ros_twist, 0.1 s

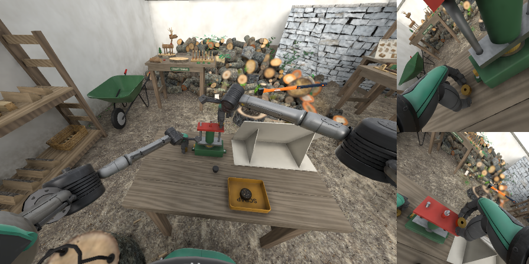R 616 -55 212, 1 1 -100, 100 -2 1, 24, tips 15 26 125, 23 64 125, 6 66 126, -10 43 56, -22 42 51. L 600 134 24, 0 0 -100, -100 2 0, 41, tips 15 -19 125, 23 -75 126, 7 -76 126, -10 -40 66, -22 -39 59. Base. Head 5 40. Camera 100 8 610, 74 7 -67, 9 -100 0

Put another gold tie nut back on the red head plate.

right_twist: {linear: {x: 0.022, y: -0.005, z: -0.001}, angular: {x: 0.00, y: 0.00, z: 0.00}}
right_gripper: {position: 0.025}
right_thumb: {thumb_x: 0.001, thumb_y: -0.009, thumb_z: -0.003}
right_index: {index_x: -0.003, index_y: 0.018, index_z: -0.002}
right_middle: {middle_x: 0.000, middle_y: 0.016, middle_z: -0.002}
right_ring: {ring_x: 0.000, ring_y: 0.000, ring_z: 0.000}
right_little: {little_x: 0.000, little_y: 0.000, little_z: 0.000}
left_twist: {linear: {x: 0.000, y: 0.000, z: 0.000}, angular: {x: 0.00, y: 0.00, z: 0.00}}
left_gripper: {position: 0.019}
left_thumb: {thumb_x: 0.000, thumb_y: -0.034, thumb_z: 0.000}
left_index: {index_x: 0.000, index_y: 0.034, index_z: 0.000}
left_middle: {middle_x: 0.000, middle_y: 0.039, middle_z: 0.000}
left_ring: {ring_x: 0.000, ring_y: 0.000, ring_z: 0.000}
left_little: {little_x: 0.000, little_y: 0.000, little_z: 0.000}
cmd_vel: {linear: {x: 0.000, y: 0.000}, angular: {z: 0.00}}
head: {pan: 0.00, tilt: 0.00}
